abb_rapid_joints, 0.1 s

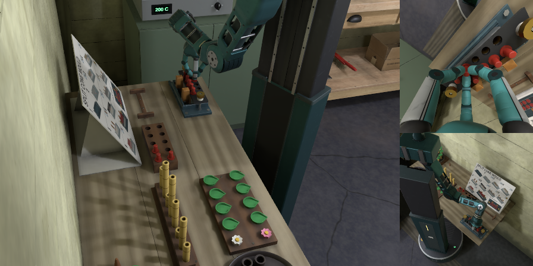R joints 102 20 78 -40 -97 -94, -68 -385 907, 0 0 -100, 97 -24 0, 8, tips 0 -12 152, 11 6 152, -12 7 152. Torso joints 811. Base. Camera 910 544 1741, -57 -51 -64, -70 71 6
MoveAbsJ [102.4,19.7,77.9,-40.0,-97.0,-94.1], vmax, fine, tool0;
g_MoveTo 8.4;
Set_thumb [0.0,-11.8,152.1];
Set_index [10.5,6.1,152.1];
Set_middle [-11.7,6.8,152.1];
Set_torso [811.4];
Set_base [0.0,0.0,0.0];

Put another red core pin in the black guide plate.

g_MoveTo 0.0;
Set_thumb [0.0,-9.8,151.1];
Set_index [7.5,5.1,151.1];
Set_middle [-8.7,4.8,151.1];
Set_base [0.2,0.0,0.0];
